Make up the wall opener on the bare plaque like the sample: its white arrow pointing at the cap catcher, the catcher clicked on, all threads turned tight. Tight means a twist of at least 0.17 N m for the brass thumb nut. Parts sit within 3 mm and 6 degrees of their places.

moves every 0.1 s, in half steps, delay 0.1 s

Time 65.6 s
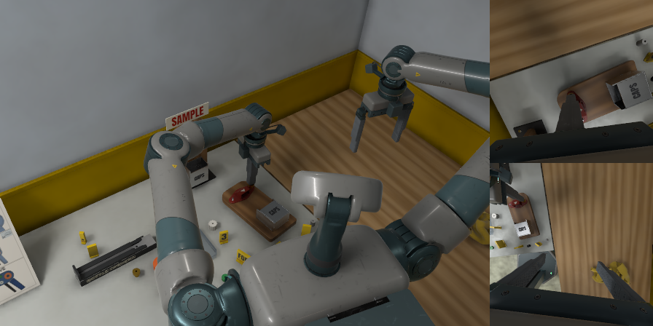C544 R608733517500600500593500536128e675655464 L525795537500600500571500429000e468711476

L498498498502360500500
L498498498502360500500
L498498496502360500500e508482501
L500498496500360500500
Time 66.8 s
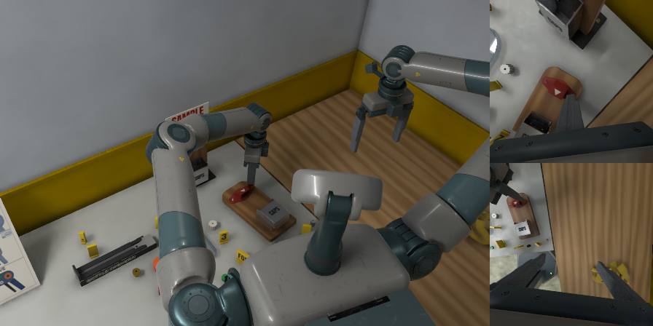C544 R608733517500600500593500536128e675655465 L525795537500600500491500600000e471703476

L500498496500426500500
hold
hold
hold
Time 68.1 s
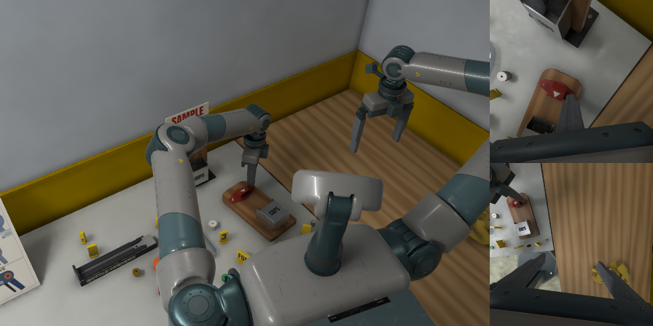C544 R608733517500600500593500536128e675655465 L525797537500600500543500590000e470706476

L500512496502642500500
L500512496500642500500
L500512496500642500500
L500514496500642500500
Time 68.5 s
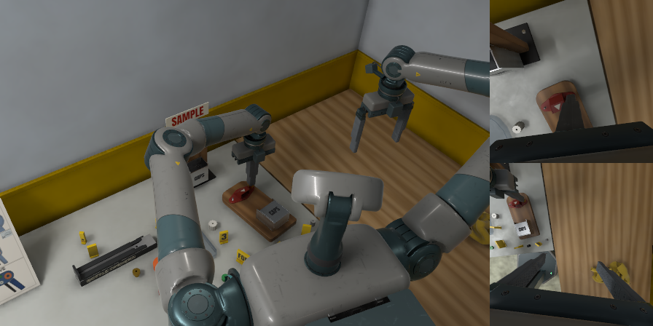C544 R608733517500600500593500536128e675655465 L525797537500600500596500527000e468709476

L497514494500642500500e498520500
L497514494500642500500
L497514494500642500500
L497514494500642500500
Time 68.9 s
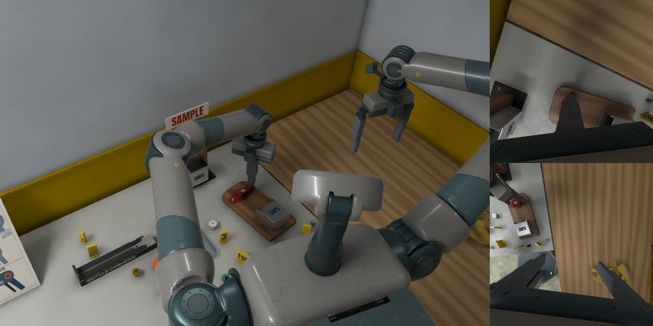C544 R609733517500600500593500536128e675655465 L525797537500600500584500445000e468711476

L497514494500642500500
L497514494500640500500
L495514495500640500500
L496514496500642500500
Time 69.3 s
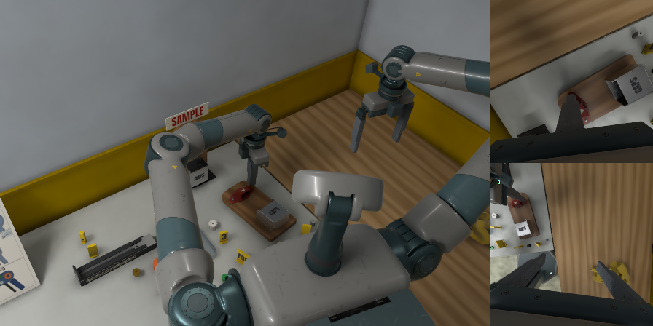C544 R608733517500600500593500536128e675655465 L525797537501600500514500401000e467713476

L496514496500642500500
L496514496500642502500
L496514496500642502500
L496514496500642502500
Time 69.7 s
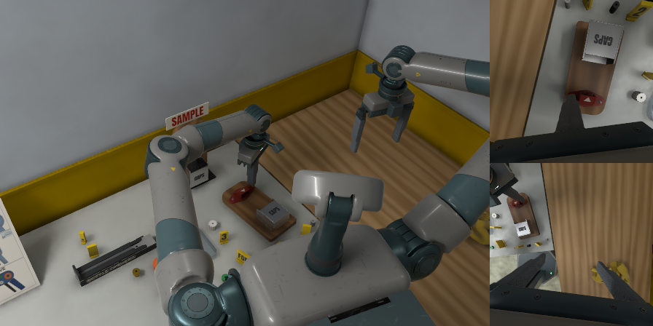C544 R608733517500600500593500536128e675655465 L525797537500600500427500432000e467715476

L496514496500642500500
L496514498500640500500
L496514498500640500500e502510500
L496514498502642500500
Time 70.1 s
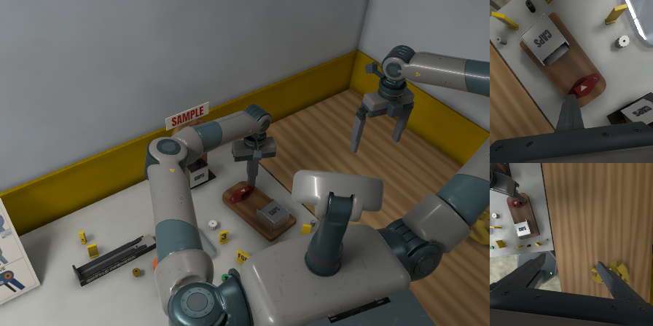C544 R608733517500600500593500536128e675655465 L525797537501600500400501499000e467716476

L496514498502640500500
L498506498502608500500
L498496498
L498492498500490500500
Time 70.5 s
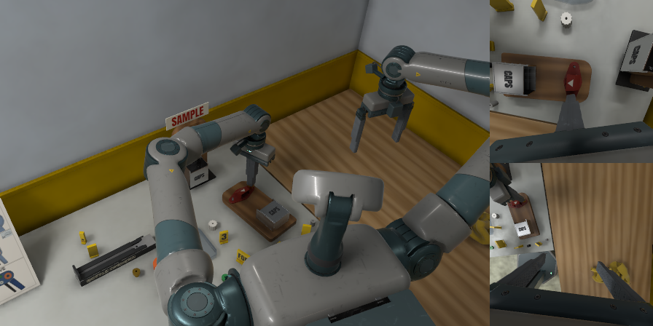C544 R608733517500600500593500536128e675655465 L525797537501600500421501561000e466717476

L498490498500426500500
L500492496500384500500
L500494496500366500500
L500496496500362500500
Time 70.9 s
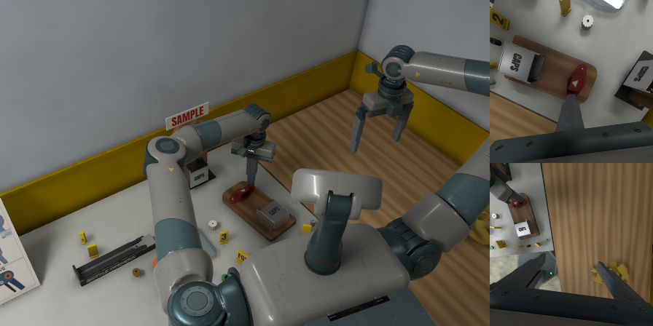C544 R608733517500600500593500536128e675655465 L525796537500600500400500499000e466715476

L498498498500360500500
L498498498500360500500
L500500498500360498500e504492500
L500498496500360498500
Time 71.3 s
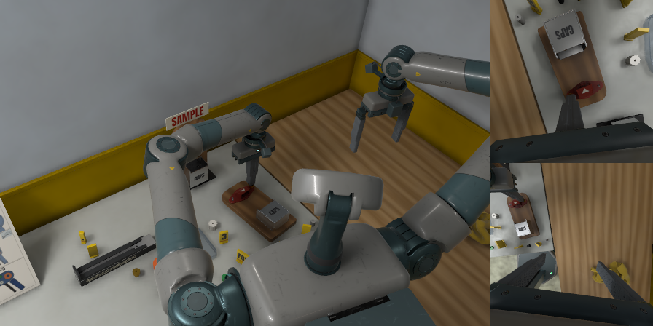C544 R608733517500600500593500536128e675655465 L525796537500600500427500432000e466714476

L500498496500360498500
L500498498500360500500
L500498498500360500500
L500498498500360500500
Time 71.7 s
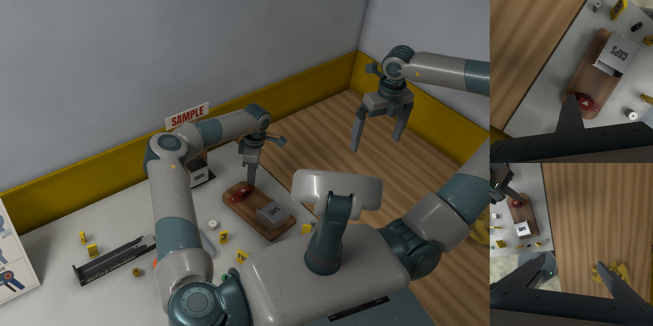C544 R608733517500600500593500536128e675655465 L525796537500600500514500401000e467712476

L500498498500360498500
L500498496500360498500
L498498496500360500500e508488501
L498498496500360500500
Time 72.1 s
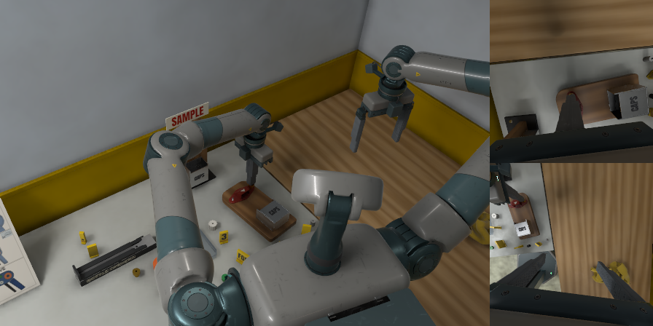C544 R608733517500600500593500536128e675655465 L525796537501600500577500437000e467711476

L500498498500360500500
L500498498500360500500
L500498498500360500500
L498498498500360500500e512484501
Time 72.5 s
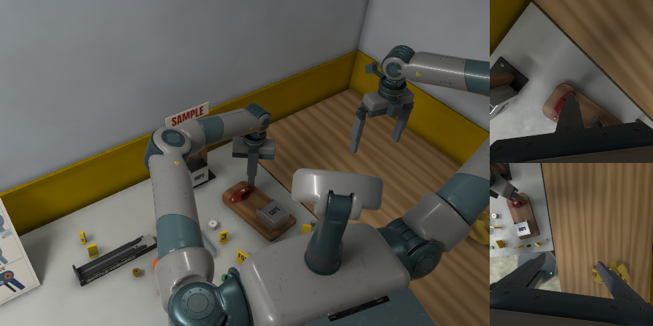C544 R608733517500600500593500536128e675654465 L525796537500600500596500527000e468708476

L498498496500360500500
L498496498500360500500
L500496496500360500500
L500498498500360498500
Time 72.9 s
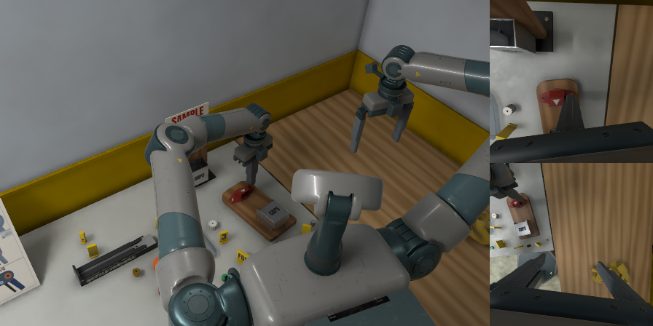C544 R608733517500600500593500536128e675655465 L525796537500600500552500585000e470704476

L500498496500360500500
L500498498500360500500
L500498496500382500500
L498498498500426500500
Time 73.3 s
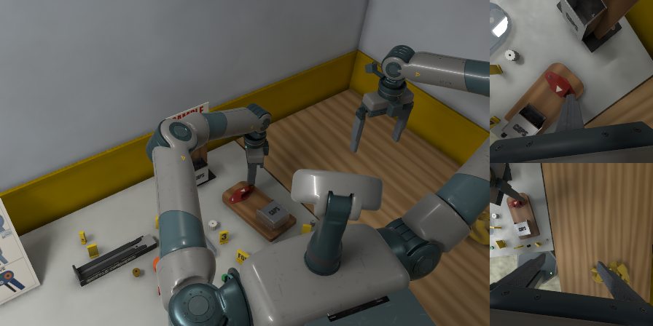C544 R608733517500600500593500536128e675655465 L525796537500600500473500596000e471701476

hold
hold
L500498496
hold
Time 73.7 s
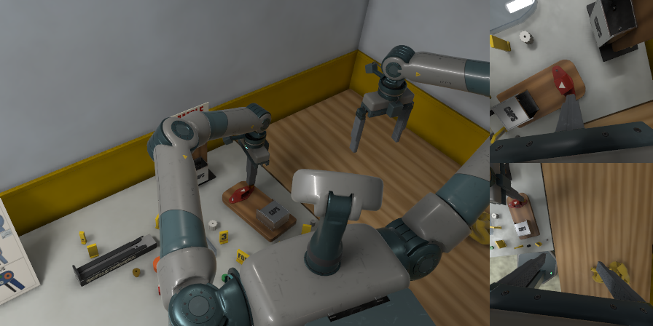C544 R608733517500600500593500536128e675655465 L525796537500600500460500592000e472701476

L500502496
L500510498
L500516498500522500500
L500512498500566500500
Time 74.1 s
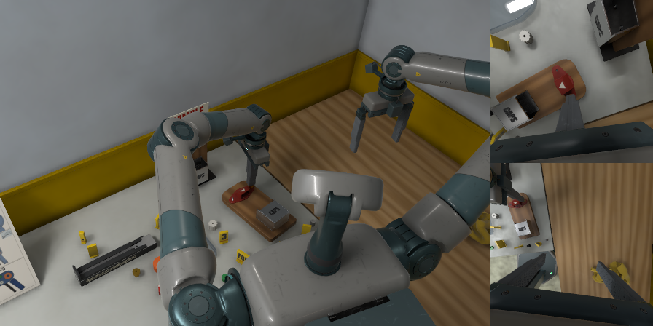C544 R608733517500600500593500536128e675655465 L525797537500600500463500593000e472701476

L500512498500606500500
L500512496500630500500
L500512496500638500500
L500510496500640500500
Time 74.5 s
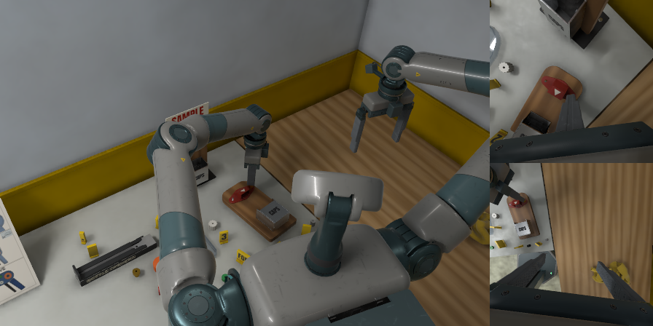C544 R608733517500600500593500536128e675655465 L525797537500600500530500595000e470705476

L502510496500642500500
L502510496500640500500
L502510496500640500500
L502510496500640500500e496520498
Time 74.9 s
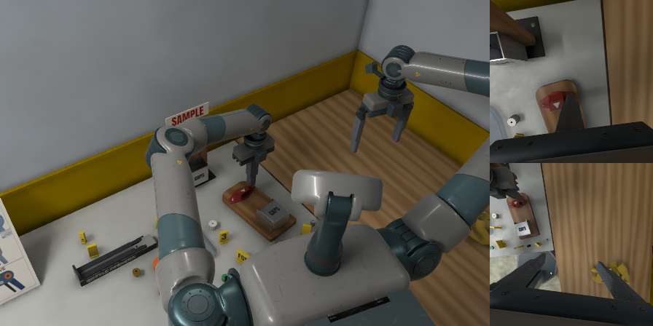C544 R608733517500600500593500536128e675655465 L525797537500600500595500531000e469708476

L499510494500640498500e496518500
L499510494500640498500
L499510494500640500500
L498510496500642500500
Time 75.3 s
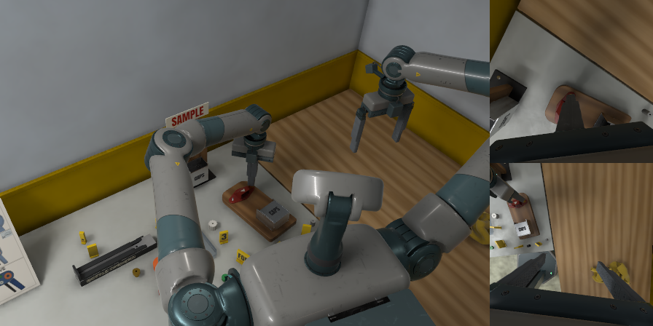C544 R609733517500600500593500536128e675655465 L525797537500600500591500459000e468710476

L498510496500642500500
L496510498500640500500
L496510498502640500500
L496510500500640500500
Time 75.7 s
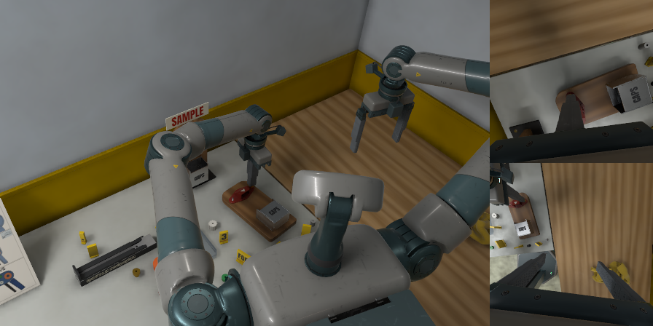C544 R608733517500600500593500536128e675655465 L525797537500600500530500404000e468712476

L496510500500640500500
L498510500500640500500
L498510500502620500500
L500510498500576500500
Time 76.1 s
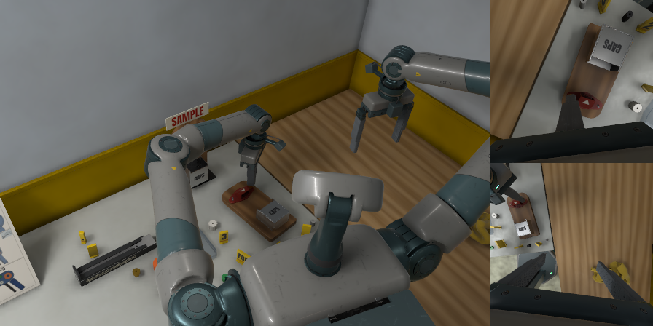C544 R608733517500600500593500536128e675655465 L525797537500600500451500413000e467714476

L500510498
hold
hold
hold
L498500498
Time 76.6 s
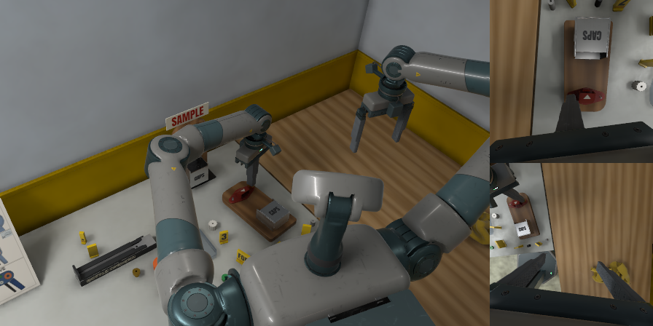C544 R608733517500600500593500536128e675655465 L525797537500600500439500421000e467715476

L498492498500494500500
L498490498500460500500
L500490498502420500500
L500492496502390500500e506484501
L500494496500380500500
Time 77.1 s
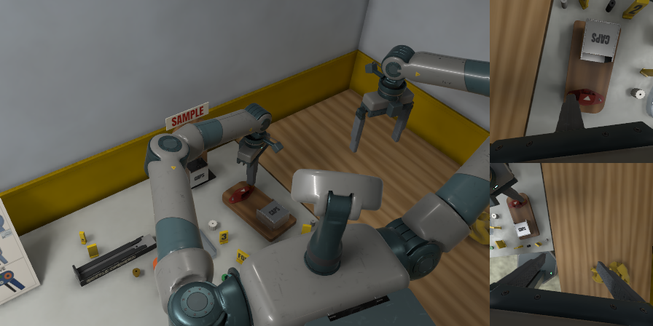C544 R608733517500600500593500536128e675655465 L525796537500600500473500404000e467713476

L500496496500378498500
L500498498500378498500
L500500498500376500500
L498498498500376500527
